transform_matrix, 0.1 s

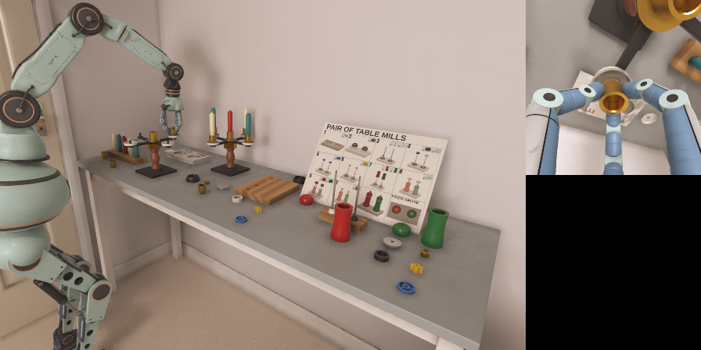R 504 -94 180, -1 9 -100, -1 100 9, 22, tips 0 -19 145, 16 10 145, -16 10 145. Base. Camera -345 -1303 475, 73 59 -33, 63 -77 3
matrix: -1.000 -0.006 -0.007 0.504 -0.007 0.996 0.093 -0.094 0.006 0.093 -0.996 0.180; gripper: 0.022; thumb: 0.000 -0.019 0.145; index: 0.016 0.010 0.145; middle: -0.016 0.010 0.145
base: 0.000 0.000 0.000

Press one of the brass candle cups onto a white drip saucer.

matrix: -1.000 -0.005 -0.013 0.504 -0.007 0.995 0.096 -0.094 0.013 0.096 -0.995 0.165; gripper: 0.027; thumb: 0.000 0.013 0.123; index: -0.022 -0.014 0.109; middle: 0.023 -0.013 0.110
